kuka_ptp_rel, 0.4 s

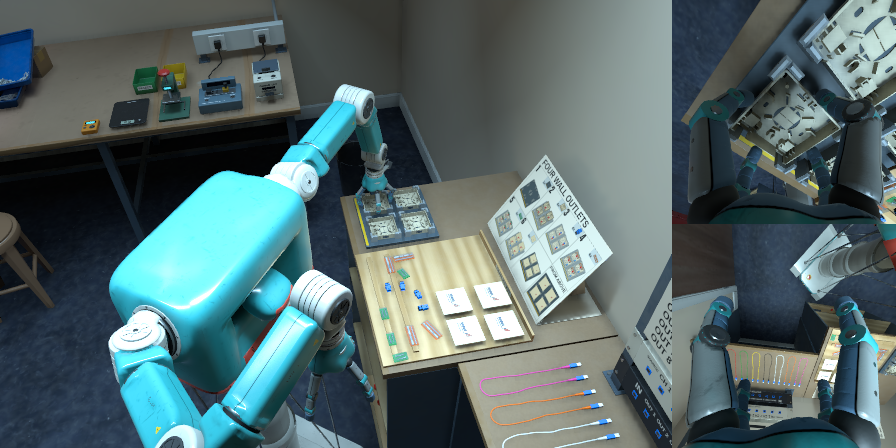R joints 96 53 -49 103 113 -115 -11, 382 -172 1314, 0 0 -100, 0 100 0, 126, tips 0 -73 123, 72 0 123, 0 72 123, -72 0 123. L joints 22 102 -114 81 5 22 -57, 30 728 857, 0 0 -100, 80 60 0, 86, tips 0 51 123, 50 0 123, 0 -48 123, -49 0 123. Torso joints 568. Base. Camera 682 -598 2170, -38 62 -69, 88 47 -7

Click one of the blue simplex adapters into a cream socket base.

L: PTP_REL {A1 0.70, A2 0.80, A3 -0.33, A4 0.47, A5 -1.17, A6 0.25, A7 0.90}
L: GRIP(90.9)
L: SET_thumb({thumb_x 0.0, thumb_y -0.4, thumb_z 0.0})
L: SET_middle({middle_x 0.0, middle_y -2.0, middle_z 0.0})
L: SET_ring({ring_x -0.9, ring_y 0.0, ring_z -0.1})
